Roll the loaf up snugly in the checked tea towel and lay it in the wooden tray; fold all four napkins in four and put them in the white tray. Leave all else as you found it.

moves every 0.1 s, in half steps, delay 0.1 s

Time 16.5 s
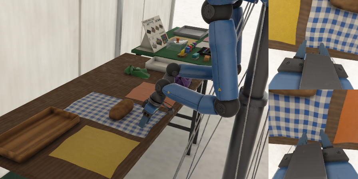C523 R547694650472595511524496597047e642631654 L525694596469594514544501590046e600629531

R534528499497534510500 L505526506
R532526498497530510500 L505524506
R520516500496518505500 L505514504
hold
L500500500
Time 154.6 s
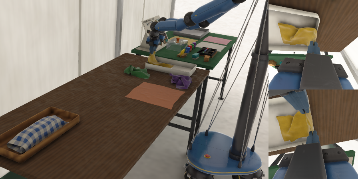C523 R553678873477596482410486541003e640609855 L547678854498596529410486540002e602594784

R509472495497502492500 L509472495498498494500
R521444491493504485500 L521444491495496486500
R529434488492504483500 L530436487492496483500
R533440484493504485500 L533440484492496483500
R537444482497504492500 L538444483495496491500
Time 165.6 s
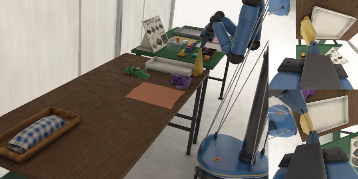C523 R641649836461591490416469546003e728637820 L634649816482591537410469532002e671638731

hold
hold
hold
hold
hold
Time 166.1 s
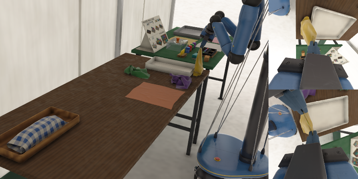C523 R641649836461591490416469546003e728637820 L634649816482591537410469532002e671638731

hold
R493522501499498496500 L492524499498502497500
R483544501497494490500 L483546501494506492500
R476552501496494488500 L476552501494506489500
R471548505496494488500 L471548505494506489500
R469544509496494488500 L468544507493506491500
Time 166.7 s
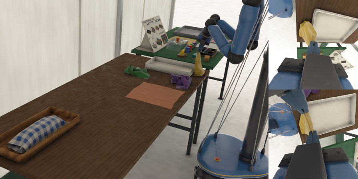C523 R636659836469594485412478543003e723638822 L629659816490594533410477537002e669637732

R466540511497494490500 L466540511493506491500
R461538515496496488500 L461538515494504489500
R456536519495500486500 L456536519495502486500
R449532522495500486500 L449534522495500486500
R443530524495500486500 L443532524493500488500
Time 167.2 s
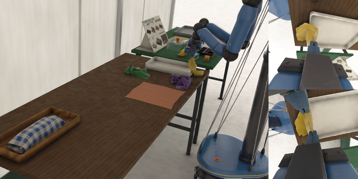C523 R624670840481596480409491541003e707637827 L618670821502596528409490541002e661635742

R440526527493500488500 L440526524493500488500
R441520528494500489500 L441520525495500486500
R442514527498500494500 L441514525
R441510525 L441510525
R441506525 L441508525500498503500
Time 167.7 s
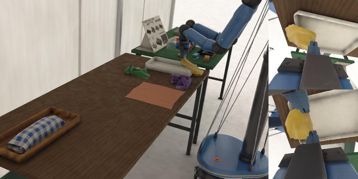C523 R607676848489597476409500541003e687633834 L601676828511596524409500541002e647629754

R442506527 L441506525
R442506527502500503500 L441506525502500503500
R441506528 L440506527
R441506528 L440506527
R441504528 L442504527500500503500
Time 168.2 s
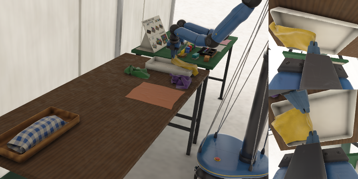C523 R591678855488597477409499541003e672625840 L584678835509596525409498541002e635620764

R441502528501500502500 L442504527
R442502527502500503500 L441502528
R448500525 L446500524501500502500
R454498523 L453500521
R462498517500502503500 L465500517
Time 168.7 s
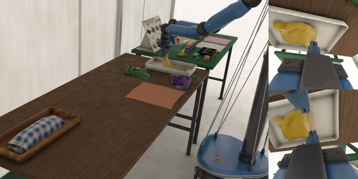C523 R575679862487597478409497541003e657613846 L569679842508596525409497541002e621602774

R479498509 L481498508
hold
hold
hold
hold
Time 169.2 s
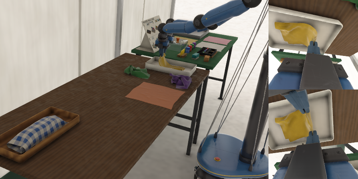C523 R573678863486596478409496541003e655611848 L566679843508596525409497541002e617596777

L502500499
L503500498
hold
hold
hold
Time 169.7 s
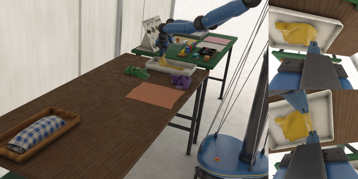C523 R573679863486596478409497541003e655611848 L567679843508596525409497541002e618598776

B501500500
R501500502 B505500500
B511500500
B518500500
B522500499
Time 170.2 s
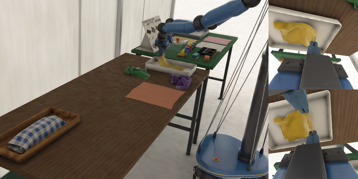C523 R570678865486596478409496541003e651611849 L563678844507596525409496541002e614598778

B524500499
B525500500
B523500500
B519500500
B513500500
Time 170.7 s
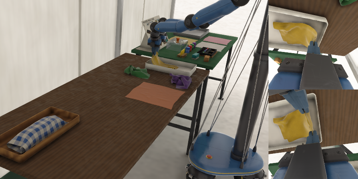C523 R557679870486596477409497541003e639611854 L551679850508596525409497541002e602598783

L503496498 B507500500
hold
hold
hold
hold
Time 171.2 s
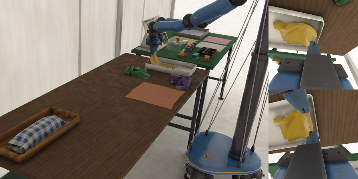C523 R556678871486596478409496541003e637611855 L550679851508596525409497541002e600597784

hold
hold
R485500507504500505500 L485500507502500506500
R474500512506500511500 L473500514504500512500
R476500511505500514500 L475500514504500512500
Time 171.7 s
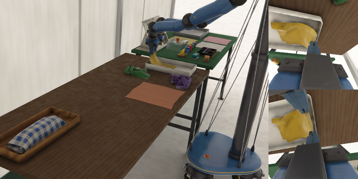C523 R553679872482596480409492541003e636610855 L546679852504596527409492541002e599594785

R486502508506500511500 L486500508504500512500
R500504500501500502500 L503504500502500503500
R515506491497498492500 L517506492498500494500
R532506485495500491500 L529506485494500489500
R541510481495500491500 L539510482494500489500
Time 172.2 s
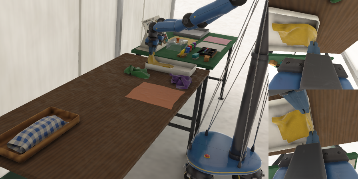C523 R554680872482596480409492541003e638612855 L548680852504596527409492541002e601598784

R545512480496500488500 L545512480496500488500
R545512480496500488500 L547512479496500488500
R541518481 L542518480
R537524482 L537524482
R535530483 L536530485499500498500
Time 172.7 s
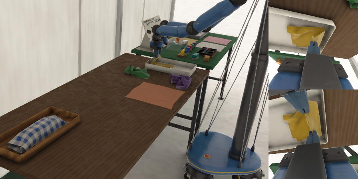C523 R566685866489597477409500541003e646619851 L559685846510597524409500541002e609610778

R533532484 L535532486
R521522491 L523520490
R508506497499500498500
hold
hold
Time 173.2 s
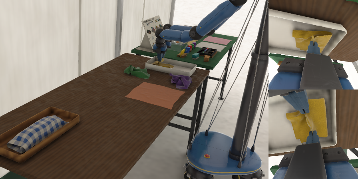C523 R570690864490597476409500541003e650622850 L564690844511597523409500541002e613615775

hold
L500500500
R509508498 L508508497
R518522494 L518522494
R524530492 L524530492
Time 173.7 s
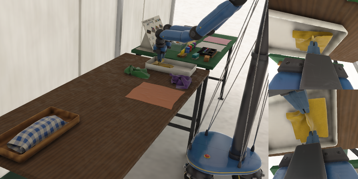C523 R572692864490597476409501541003e652623849 L566692844511597523409501541002e614616775

R522530493 L521528491
R516526495 L518528494
R512524496 L513526497
R510522497 L510522497
R509520498 L508520497
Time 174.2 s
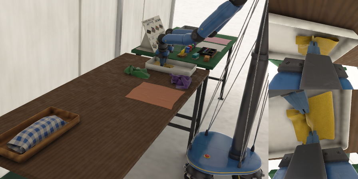C523 R576700862490597476409501541003e655626848 L570700842511597523409501541002e616618774

R504514499 L503514498
R502506499
hold
hold
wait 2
R500504500 L502504499
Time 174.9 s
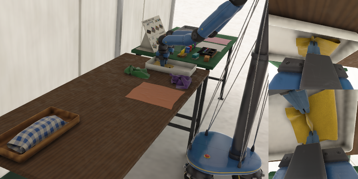C523 R577702862490597476409501541003e655626848 L571701842511597524409500541002e616618774

R500510500500500500506 L502506499500500500510
R502508499 L503506498500500500506
R504502499500500500511 L506504495498500501512
R506500498 L506502495
R508498497500500500507 L506500495500500500509
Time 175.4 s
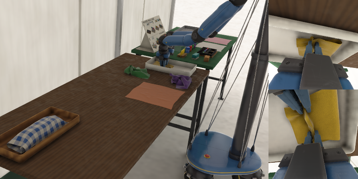C523 R578703862490597476409501541014e656626848 L572702842511597523409500541012e618619773

R509498495 L506498498
R508500497500500500507 L508498497500500500520
R506500498 L508498497
R506500498500500500507 L508500497500500500507
R508500497 L506500498
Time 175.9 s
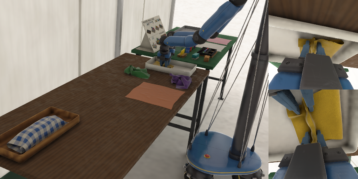C523 R580703861490597476409501541034e658627847 L574702841511597523409500541034e619621771

R506500495500500500507 L506500498500500500507
R506500495 L508500497
R506500498 L508500497
R504498499
hold
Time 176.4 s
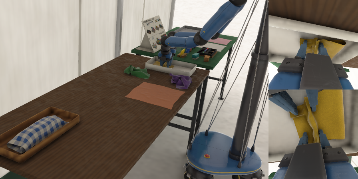C523 R581703860490597476409501541042e660628846 L575702840511597523409500541042e621622770

R500500500
hold
hold
R506498498 L505502496
R512498493 L512504493
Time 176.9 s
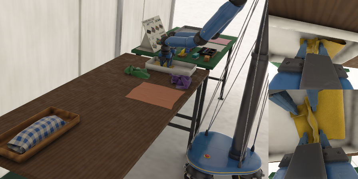C523 R581703860490597476409501541042e661629846 L575702840511597523409500541042e621622770

R520500490 L520502490
R524500489 L524500489
R526500488 L527500489
R526500488 L527498489
R525500490 L524498489
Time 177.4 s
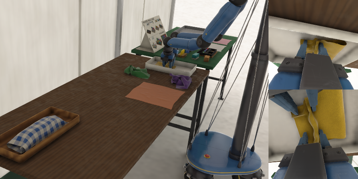C523 R587703857490597476409500541042e668632843 L581702838511597523409500541042e627627765

R525500490 L523500487
R526500488 L526500488
R526500488 L527500489
R526500488 L526500488
R524500489 L524500489
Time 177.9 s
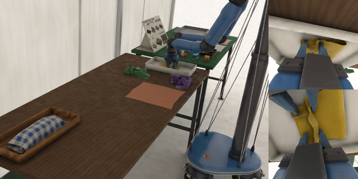C523 R594703854490597476409500541042e675635840 L588702834511597523409500541042e633631760

R515500493 L515500493
hold
hold
hold
hold
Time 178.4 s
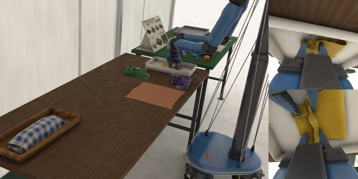C523 R597703853490597476409501541042e677635839 L591702833511597523409500541042e634631758

R500498500
R498498501500500500491 L500500500500500500490
R491498505 L491500505
R483500508500500500481 L483498508500500500490
R479500509 L479498509500500500490
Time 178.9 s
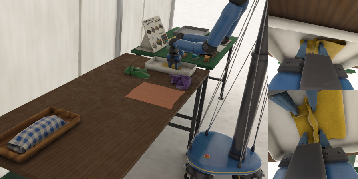C523 R596703854490597476409501541042e675635840 L590702834511597523409500541032e633631760

R479500509500500500471 L477498510500500500490
R479498509 L479498509500500500490
R479498509 L479498509500500500490
R474498512 L474498512500500500490
R467500516 L467500516
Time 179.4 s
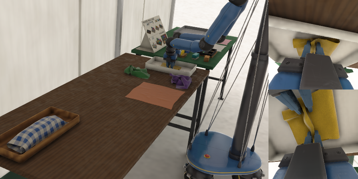C523 R590703856490597476409501541013e668632843 L583702836511597523409500541022e627627765

R461500518 L461500518500500500491
R461498518 L461500518
R461498518 L463498518
R465500517 L467498516
R480502510 L477500510
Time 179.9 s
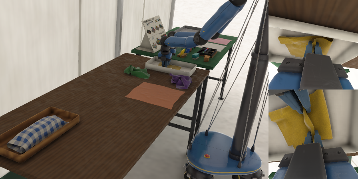C523 R579703861490597476409501541013e656626848 L573702841511597523409501541013e617619773

R494504502 L492504503
R500504500 L502506499
R502506499 L502506499
R502508499
hold
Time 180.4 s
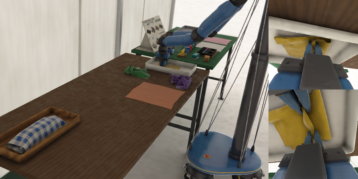C523 R577703862490597476409500541013e655625848 L571703842511597523409500541013e616617774

hold
hold
hold
L498502501
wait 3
R502502499500500500494 L498500501500500500494
R502498499500500500494 L498498501500500500494
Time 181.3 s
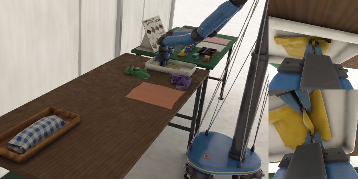C523 R577703862489597477409500541013e655626848 L571703842511597523409500541013e616617775

R502496499500500500494 L500498500500500500494
R503496498 L503496500
R511490494 L510488497
R518482491500500500495 L517482492500500500495
R521480491 L521480488
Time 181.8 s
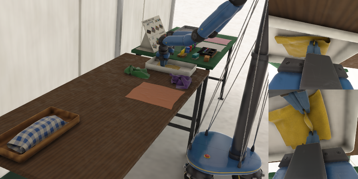C523 R579702861489597477409500541004e659628847 L572702842511597523409500541005e619620772

R523482490 L523482490
R526492488 L527492489
R532504485 L530504487
R533508484 L533510484
R532510485 L533510484
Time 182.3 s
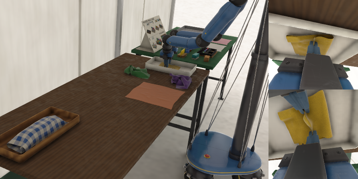C523 R586699858489597477409500541002e667632843 L580700838511597523409500541003e626626766

R520512490 L520510490
R508514497 L506514498
R500516500 L500516500
R498514501 L500516500
R500508500 L500512497
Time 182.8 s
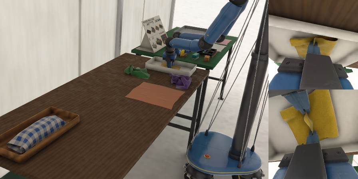C523 R590703856489597477409500541002e669633842 L583703837511597523409500541003e628627765

R503506500500500500510 L500506497500500500510
R504506499499500498506 L505506496500500500506
R508506497499500498513 L506504495500500500512
R508506497 L506504495
R510504497500500500517 L508504497499500498516
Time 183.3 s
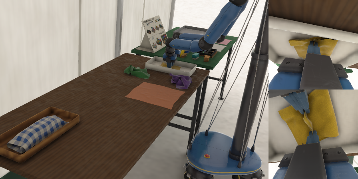C523 R590703856489596476409500541007e670633842 L584703836510597524409500541012e629628763

R510504497 L509504495
R510504497500500497520 L509504495500500500522
R508504497 L508504497
R508504497500500500508 L508504497500500500507
R508504497 L508504497499500498500
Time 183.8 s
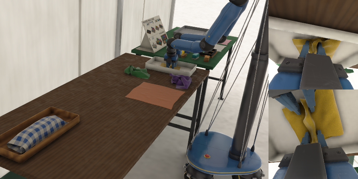C523 R592703855490597476409500541036e673634841 L586703835510597524409500541036e631629762

R508504497500500500507 L508504497499500498508
R510504497 L509504495
R510504497 L509504495
hold
hold
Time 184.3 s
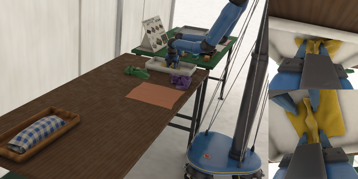C523 R594703854489597477409499541045e675634840 L588703835510597524409500541045e632630761

hold
R497504502499502498500 L496504501499502498500
R492504503499504498500 L490504503499504498500
R486504505499506498500 L485504507499504498500
R485504507500506500500 L479502509500506500500
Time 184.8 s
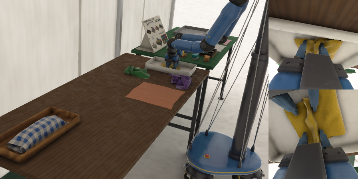C523 R593703855489596476410500544044e673634841 L586703835511597523410500543045e630629763

R480504510502506499500 L473502511500508500500
R477502513500508497500 L470504513499508498500
R474504512499510498500 L467504516499508498500
R473504514500510500500 L464502515500510500500
R473502514500510500500 L465504514500510500500
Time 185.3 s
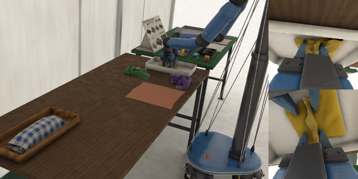C523 R587703858487597478414500550044e667632843 L578703839513597522414500551045e622623770

R474502512500510500500 L468504515500510500500
R477504510500508500500 L473504514500508500500
R482502509500506500500 L477502510499506498500
R486502505500506500500 L482502506499504498500
R490504503500506500500 L486504505500504500500
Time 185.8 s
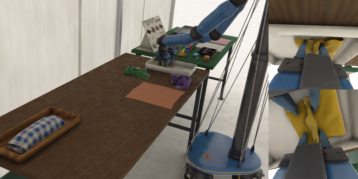C523 R581703860485597479418500557044e663630845 L571703842515597521418500557045e613613777

R494502502
hold
hold
R498490501 L500490500
R498474501 L500474500
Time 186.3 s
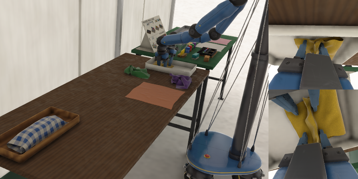C523 R580702861485597479418500558045e662630845 L570703842515597521418500557045e612613777

R500462500 L500462500
R502454499 L500454500
R502446499 L502446499
R502438499 L502438499
R500430500 L500428500
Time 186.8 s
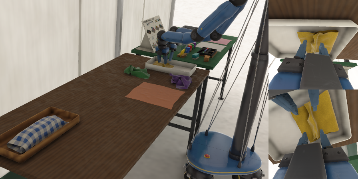C523 R580689861485597479418500558045e664630844 L570689842515597521418500557045e616618773

R500428500 L500426500
R500454500 L500456500
L501486502
hold
R500500500
